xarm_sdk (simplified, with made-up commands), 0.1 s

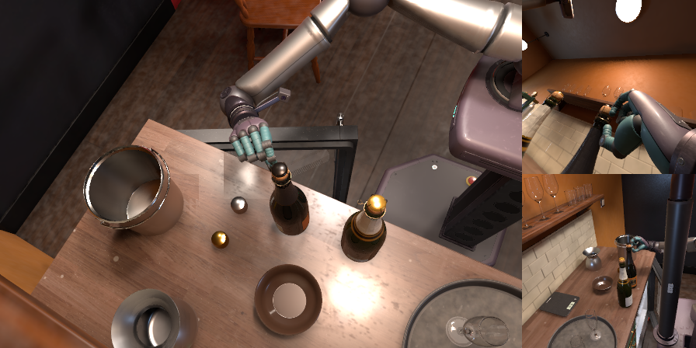R 418 416 1202, -74 65 -17, -13 12 99, 9, tips 18 31 107, 18 65 107, 6 44 70, -10 41 62, -21 39 57. Camera 229 628 1855, 29 -27 -92, -88 -46 -14
arm.set_servo_cartesian([418.2, 416.0, 1201.9, 99.9, -0.3, -131.4])
arm.set_gripper_position(76)
arm.move_thumb(18.0, 31.2, 106.8)
arm.move_index(17.6, 65.3, 107.4)
arm.move_middle(6.4, 44.1, 70.1)
arm.move_ring(-10.0, 40.9, 62.5)
arm.move_little(-21.4, 39.3, 56.6)

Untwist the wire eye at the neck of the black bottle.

arm.set_servo_cartesian([421.4, 414.0, 1201.9, 100.2, -12.0, -131.4])
arm.set_gripper_position(58)
arm.move_thumb(18.0, 31.9, 106.7)
arm.move_index(17.5, 62.9, 107.2)
arm.move_middle(6.4, 43.9, 73.3)
arm.move_ring(-10.0, 40.9, 64.5)
arm.move_little(-21.4, 39.3, 58.6)
